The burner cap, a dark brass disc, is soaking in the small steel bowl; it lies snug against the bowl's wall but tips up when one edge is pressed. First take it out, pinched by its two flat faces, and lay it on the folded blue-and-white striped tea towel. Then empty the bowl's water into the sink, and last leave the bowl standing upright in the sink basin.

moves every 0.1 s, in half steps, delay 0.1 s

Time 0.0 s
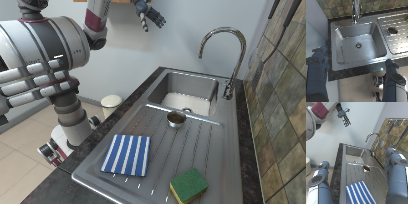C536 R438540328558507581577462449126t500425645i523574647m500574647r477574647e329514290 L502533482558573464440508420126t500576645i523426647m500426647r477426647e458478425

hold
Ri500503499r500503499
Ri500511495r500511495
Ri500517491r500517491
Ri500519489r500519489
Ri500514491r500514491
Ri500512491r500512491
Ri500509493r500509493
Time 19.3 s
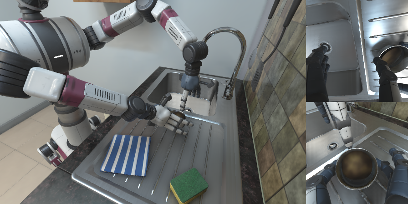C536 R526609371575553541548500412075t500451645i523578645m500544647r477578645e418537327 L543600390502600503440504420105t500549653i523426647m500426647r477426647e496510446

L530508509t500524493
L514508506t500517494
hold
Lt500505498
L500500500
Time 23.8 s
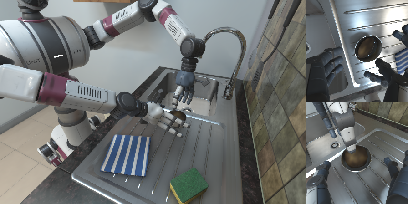C536 R518601366575553540548500412124t500429645i523601630m500570647r477601630e410531317 L531596382488598483441480422072t500551645i523461647m500461647r477461647e497509453

R439468460499510503500 L495496491497510490500t500489500i500512500m500512500r500512500
R430470453500514504500t500499500 L495496491496512488500t500490500i500506500m500506500r500506500
R423472447502520504500e414512430 L492498488497512486500t500488500i500506500m500506500r500506500
R416474442500524504500e410518434 L488498486497512486500t500488500i500504500m500504500r500504500
R414476439500524504500 L485498483496514484500t500488500
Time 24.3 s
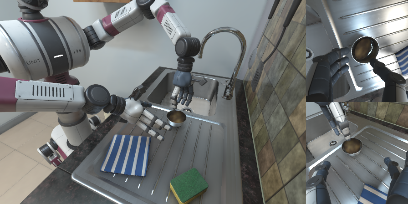C536 R500592355578554531537500407125t500428645i523602629m500570647r477602629e392530299 L530596380497598482433484428045t500537645i523475647m500475647r477475647e496506453

R418474441499524503500 L485498485495516482500t500497499i500503499m500503499r500503499
R416476442500526504500 L484502486497516481500t500491497i500505498m500505498r500505498
R417476439500526504500 L485504485497516481500t500497499i500501499m500501499r500501499e491486496
R417478439500524504500 L488504486495516482500t500491498i500503499m500503499r500503499e491486500
R418476441500524504500 L493506490495516482500t500486497i500506499m500506499r500506499
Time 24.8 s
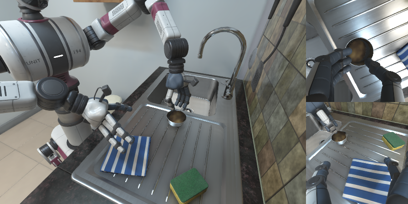C536 R477585338582557512514501401125t500428645i523602629m500570647r477602629e367530288 L526596375510597478421494438027t500526644i523480646m500480646r477480646e493501452

R417476439500526504500 L494508492495516482500t500484495i500507498m500507498r500507498
R416476438500526504500 L494510492495516482500t500503502i500496501m500496501r500496501
R419476439501526506500e406494497 L495512494498514483500t500508503
R420476440499526507500e408500500 L495512494497514486500i500493502m500493502r500493502
R419476439498526505500 L496510493497512486500
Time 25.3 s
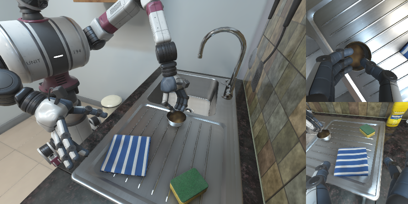C536 R455579322580559493491501400125t500428645i523602629m500570647r477602629e342527285 L525598373522594472413506451020t500518643i523481646m500481646r477481646e489496449

R423478443500524504500 L495510496497510486500
R452488464 L495510494498510488500
R484498486 L494508497498508492500
R501502497499502503500 L496508497498506496500
L497504499498504496500
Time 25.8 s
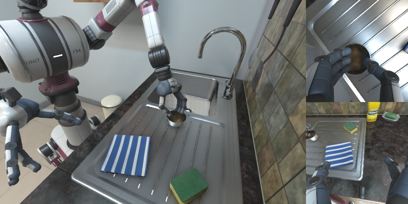C536 R440574310577561481476500403125t500428645i523602629m500570647r477602629e324529287 L523600371529590468410514459027t500523645i523478646m500478646r477478646e485492442

L497502499
hold
L499502498
L497502499t500496500i500504500m500504500r500504500
Lt500495500i500505500m500505500r500505500
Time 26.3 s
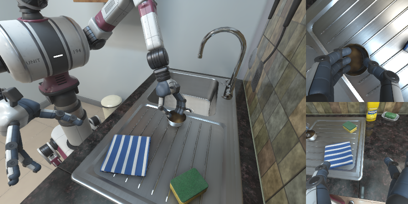C536 R440574310576562480475500403125t500428645i523602629m500570647r477602629e325528287 L523602371530589466409516460027t500523645i523478646m500478646r477478646e483491440

L496500497
Lt500495500i500505500m500505500r500505500
Lt500495500i500505500m500505500r500505500
Li500505500m500505500r500505500
Lt500495500i500505500m500505500r500505500
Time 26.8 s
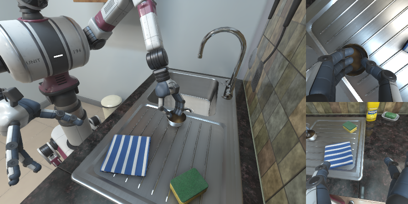C536 R440574310576562480475500403125t500428645i523602629m500570647r477602629e325528287 L522602371530589467410516460015t500518645i523485647m500485647r477485647e483491439

Lt500495500i500505500m500505500r500505500
Li500505500m500505500r500505500
Lt500495500i500505500m500505500r500505500
Lt500495500i500505500m500505500r500505500
L501498502t500504500i500495500m500495500r500495500
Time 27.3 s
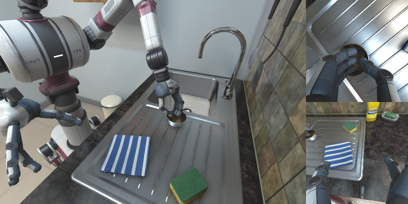C536 R440574310576562480475500403125t500428645i523602629m500570647r477602629e325528287 L522602371530589467410516460002t500512645i523491647m500491647r477491647e483491439

L505488502503496501500t500514500i500485500m500485500r500485500
L509478504505494504500t500523500i500481500m500482500r500478500e517508532
L513478507505492504500t500527500i500478500m500478500r500474500e518510536
R501500502 L514482509503492505500t500530500i500476501m500476501r500472500e514508527
R507502505502498499500 L513484507503492505500t500530500i500469500m500469500r500470500
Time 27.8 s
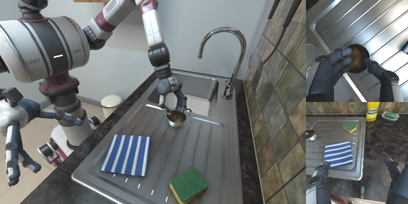C536 R440574310576562480475500403125t500428645i523602629m500570647r477602629e325528287 L523599371529591469410515458026t500524645i523479647m500479647r477478647e485492444

R517506511501494497500t500505500m500496500 L514488509505492506500t500529500i500470500m500470500r500473500
R535512525500490496500m500495500 L514494511505490506500t500531499i500466499m500466499r500470499
R551518537500486496500t500505500m500495500 L517496511505490506500t500523499i500480500m500479500r500482500
R562520547500482496500t500502500m500499500 L515496512505492506500t500516499
R570522552502478495500t500506502i500498502m500489503r500498502 L515498512505492504500t500506499i500495499m500495499r500494499
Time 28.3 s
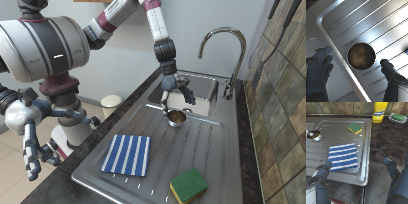C536 R447577315579560486482501402115t500432645i523602629m500565647r477602629e333528285 L527595375527593476414512450120t500569646i523431648m500431648r477432647e487494448

R574524556501476493500t500501500i500501500m500499500r500501500 L516500514503490505500t500503499i500496499
R576524555501478493500t500505501i500499501m500490501r500499501e586520501 L516500514504490507500m500497499
R576524555501478493500t500512502i500495504m500480501r500495504e580524502 L515500512505490506500r500499500
R576524555501478493500t500501500i500499500m500498500r500499500e577524505 L515500512505490506500t500501500
R575524553501478493500t500497498i500502499m500509498r500502499 L515498512505492504500
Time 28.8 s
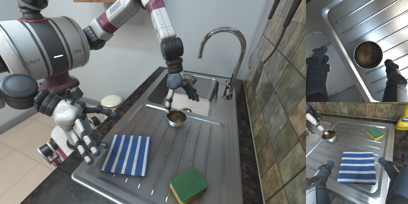C536 R467583330583556503502502400099t500438646i523601631m500555648r477601631e355530285 L532595378523596482418509444126t500575645i523427647m500427647r477426646e489497449

R576524555501478493500m500515498 L516500514505492504500
R576524555501476493500 L516500514505490506500
R575524553501476493500 L515500512505490506500
R575524553501478493500t500499500 L515498512505492506500
R576524555501478493500 L516498514505492504500
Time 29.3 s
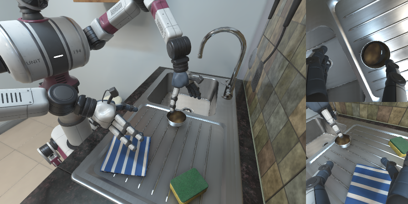C536 R485589344584551519521502402110t500435645i523603629m500563647r477603629e376535290 L535595382519597487422508438126t500576645i523426647m500426647r477426647e491499449

R578524554501478493500 L516500514503490505500
R576524551501478493500 L516502514504490507500
R570524549501480493500 L517500511505490506500
R563524544501484493500t500505500m500497500 L515498512505492506500e508514498
R551524534500490496500t500506500m500496500 L515500512505492504500e508514503
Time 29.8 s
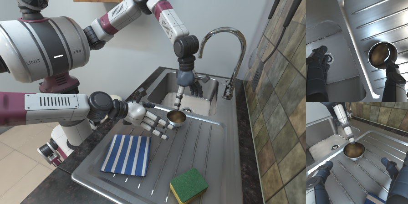C536 R505595359581546537541501409111t500434645i523603629m500563647r477603629e396539302 L539595385515599493427506432126t500576645i523426647m500426647r477426647e492501449

R542522525501494497500 L516500514505490504500
R534522518t500503500m500496500 L515500512505490506500
R527524513t500502500 L514500511505492506500
R523522510500500500500t500501500m500501500 L514502509505492504500
R523522510t500505501i500498502m500489501r500498502 L512502510504494503500
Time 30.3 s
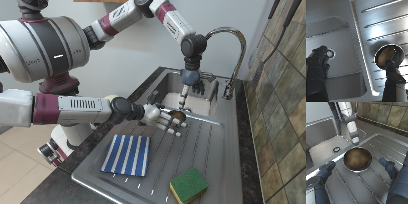C536 R518602368579544543548500412101t500440645i523603629m500558647r477603629e407544311 L544595389509600499433505426126t500576645i523426647m500426647r477426647e494505448

R523522513t500501500i500500499m500499500r500500499 L511504508502494504500
R522522511t500506501i500498501m500488501r500498501 L511508508502494504500
R519520510t500499499i500500499m500504499r500500499 L510508506504496503500
R516516510t500502499m500499499 L506508503503498501500
R509508504t500502499m500503499 L505508502501498502500
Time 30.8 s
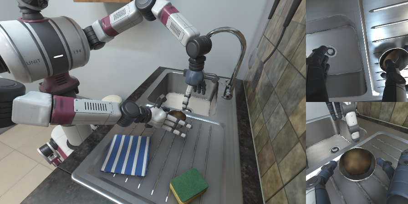C536 R524608371579544543548500412090t500444646i523598633m500551648r477598633e412549317 L547596391506600502437505422126t500576645i523426647m500426647r477426647e496508446

Rt500504500 L505510502501496502500
Rt500505500 L505510502
Rt500505500m500501500 L505510502501498502500
R500500500 L506510503501498502500
L506510503503498501500
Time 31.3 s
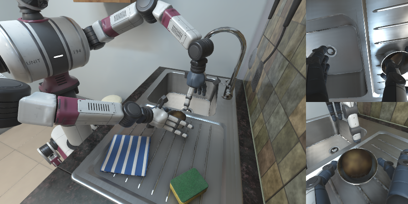C536 R525609371579544543548500412089t500447645i523598633m500554647r477598633e413550318 L548599392505600503439505421126t500576645i523426647m500426647r477426647e496510445

Rt500502500 L505508502503496501500
L505508502
Rt500498500m500499500 L504506503
Rt500505501i500503497m500488501r500503497
Rt500515500i500501499m500472499r500501499
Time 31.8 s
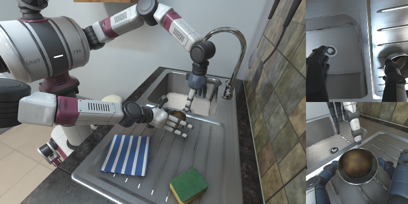C536 R525609371579544543548500412087t500449645i523598633m500554647r477598633e413550318 L550601392504600504441506420126t500576645i523426647m500426647r477426647e497513444

Rt500527497i500498502m500458493r500498502
Rt500528496i500496503m500458491r500496503 L500502500
Rt500529496i500495503m500458491r500495503 L496506505
Rt500529496i500495503r500495503 L492512506
Ri500494504r500494504 L489512501
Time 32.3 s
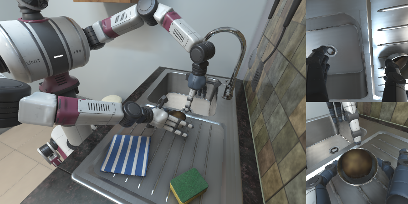C536 R525609371579544543548500412078t500452645i523594636m500548647r477594636e413550318 L550601393504600504441506420126t500576645i523426647m500426647r477426647e497512444

Ri500493504r500493504 L487510496
L485504492
Ri500494503r500494503 L484500490
Ri500494503r500494503 L481500490
L481498490t500504498
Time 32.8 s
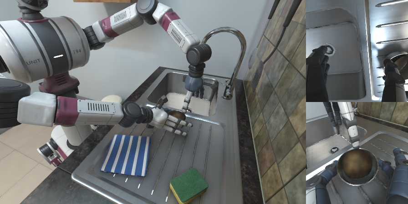C536 R525609371579544543548500412078t500452645i523584642m500548647r477584642e413550318 L546603392504600504441506419126t500572646i523426647m500426647r477426647e497511444

Ri500495502r500495502 L484496490499502503500t500506498
L486494491497502504500t500509497
L487492493494502505500t500511496
L485492492492502506500t500512495e507504519
L488494495492502506500t500508496e507506523
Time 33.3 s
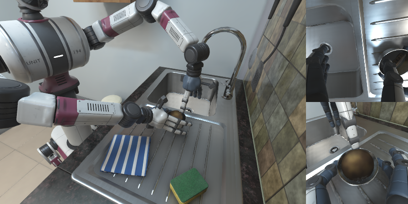C536 R525609371579544543548500412078t500453645i523578645m500548647r477578645e413550318 L543602390502600502441503419126t500574646i523426647m500426647r477426647e496509445

L488494495491502509500e505504518
L487494493489500510500e505504518
L487494493487500509500t500500499
L487496493488500508500t500496501
L487498493488500508500t500496502
